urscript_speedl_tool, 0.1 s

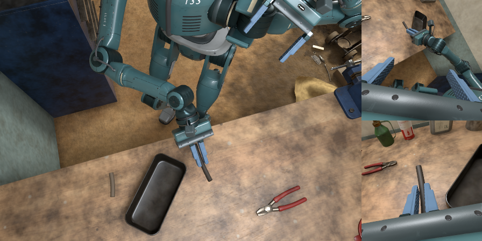R 68 827 191, 31 59 -75, -92 0 -39, 12. L 218 571 435, -58 67 -47, -80 -37 47, 110. Camera 1814, 0 93 37, 100 0 0

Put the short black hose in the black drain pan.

speedl(in_tool([0.048, 0.135, -0.009, -0.44, -0.38, 0.37]), a=5) # right
rq_move(255) # right
speedl(in_tool([0.000, 0.000, 0.000, 0.00, 0.00, 0.00]), a=5) # left
rq_move(0) # left
